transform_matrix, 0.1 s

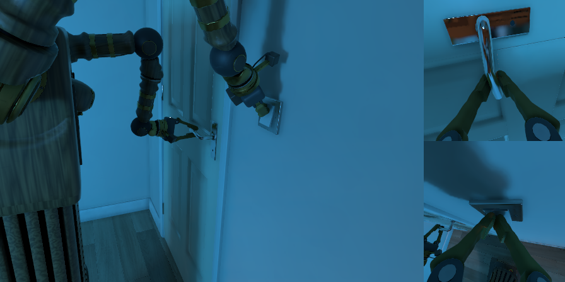R 569 -149 1208, 70 35 -61, 0 -86 -50, 0. L 549 258 1019, 99 -2 -17, -17 -11 -98, 8. Camera 152 -730 1373, 41 84 -35, 91 -42 5
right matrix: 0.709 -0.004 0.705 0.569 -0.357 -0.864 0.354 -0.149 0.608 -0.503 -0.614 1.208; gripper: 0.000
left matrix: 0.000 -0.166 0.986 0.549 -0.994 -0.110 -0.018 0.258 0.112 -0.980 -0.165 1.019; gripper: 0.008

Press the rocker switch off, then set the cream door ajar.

right matrix: 0.707 -0.001 0.707 0.567 -0.357 -0.864 0.356 -0.149 0.611 -0.504 -0.611 1.208
left matrix: 0.001 -0.170 0.985 0.548 -0.990 -0.137 -0.023 0.258 0.139 -0.976 -0.169 1.014; gripper: 0.000
